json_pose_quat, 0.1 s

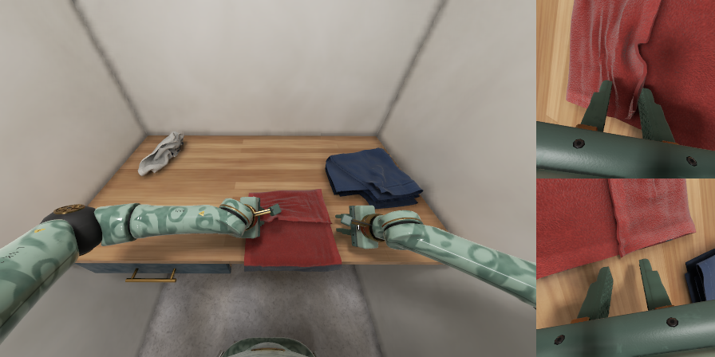R 453 -238 846, 55 27 -79, 82 0 57, 32. L 478 25 848, 53 -27 -81, -84 0 -55, 32. Base. Head 0 46. Camera 149 0 1369, 70 0 -72, 0 -100 0
{"right": {"position": [0.453, -0.238, 0.846], "rotation": [0.117, 0.641, 0.697, 0.299], "gripper": 0.032}, "left": {"position": [0.478, 0.025, 0.848], "rotation": [0.110, -0.644, 0.699, -0.292], "gripper": 0.032}, "base": [0.000, 0.000, 0.000], "head": [0.000, 0.799]}

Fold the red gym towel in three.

{"right": {"position": [0.438, -0.243, 0.856], "rotation": [0.126, 0.638, 0.695, 0.307]}, "left": {"position": [0.459, 0.032, 0.860], "rotation": [0.121, -0.641, 0.695, -0.302]}}
